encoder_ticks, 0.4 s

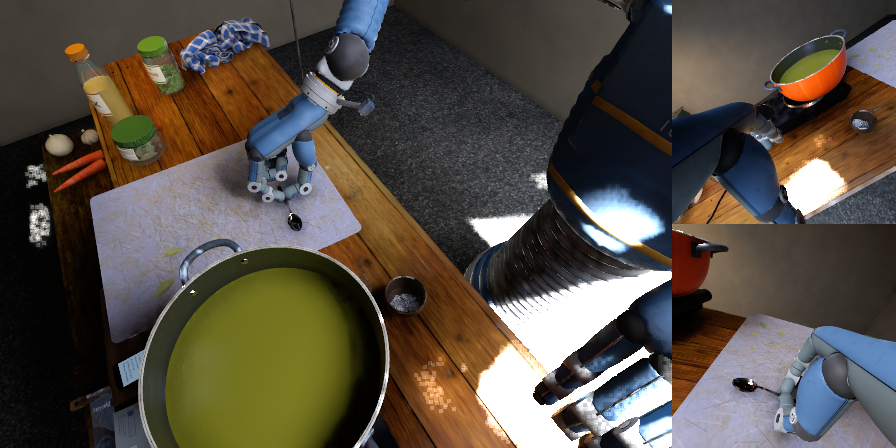R joints 119 49 45 99 -125 -35 93, 832 -353 8, 22 22 -95, 95 -26 16, 0, tips 29 62 176, 34 85 179, 11 71 109, -19 67 97. L joints 152 35 39 117 -85 -50 71, 643 213 189, 0 0 -100, -100 0 0, 154, tips 27 17 196, 37 -167 198, 7 -168 200, -22 -169 194. Torso joints 283. Camera 958 172 649, -24 -52 -82, -87 50 -6
3402,2611,2559,3173,621,1645,3105,0,29,62,176,34,85,179,11,71,109,-19,67,97,3780,2446,2492,3376,1076,1484,2853,154,27,17,196,37,-167,198,7,-168,200,-22,-169,194,283

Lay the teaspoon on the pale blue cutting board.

3402,2611,2559,3173,621,1645,3105,13,30,44,177,32,104,179,11,71,112,-19,65,103,3780,2446,2492,3376,1076,1484,2852,154,27,17,196,37,-167,198,7,-168,200,-22,-169,194,283
